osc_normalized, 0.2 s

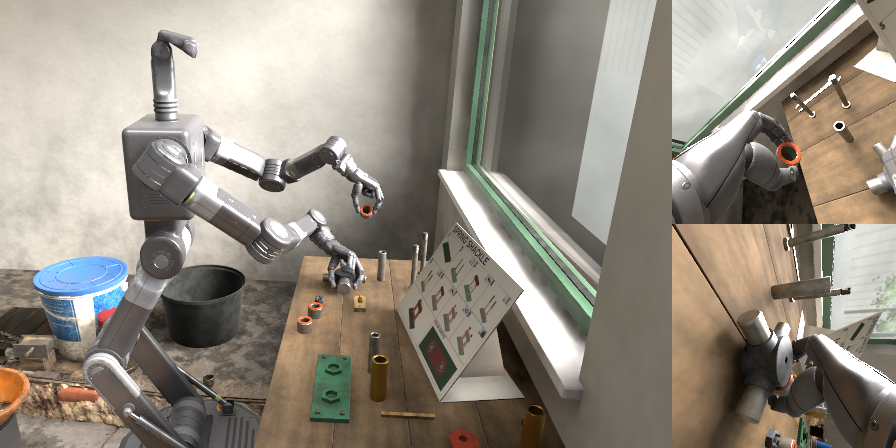R 490 -57 25, -6 -65 -76, 99 -15 5, 49, tips 15 14 124, 24 78 125, 6 78 125, -10 41 62, -21 40 56. L 577 116 210, 5 5 -100, -100 7 -5, 34, tips 15 -20 124, 24 -69 125, 7 -69 125, -10 -43 56, -22 -42 51. Base. Camera 295 -1534 739, 10 94 -33, 99 -10 3

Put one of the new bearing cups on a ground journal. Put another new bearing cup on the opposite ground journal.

[-0.009, -0.046, 0.132, 0.086, -0.045, 0.014, -0.01, 0.000, 0.000, 0.000, 0.000, 0.000, 0.000, 0.000, 0.000, 0.000, 0.001, -0.002, 0.007, 0.000, 0.000, 0.000, 0.000, 0.000, 0.000, 0.000, 0.000, 0.000, 0.60, 0.000, 0.000, 0.000, 0.000, 0.000, 0.000, 0.000, 0.000, 0.000, 0.000, 0.000, 0.000, 0.000, 0.000, 0.000, 0.000, 0.000, 0.000]
